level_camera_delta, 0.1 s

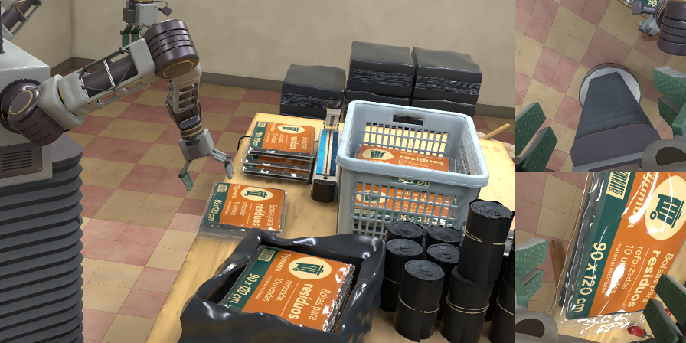R -66 811 1890, 40 92 -4, 91 -40 -8, 112. L -287 488 1998, 0 100 0, 60 0 -80, 112. Camera 1713, 3 38 93, 100 -8 0

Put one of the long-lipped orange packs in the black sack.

R512539508501500499500 L500500500500500500500
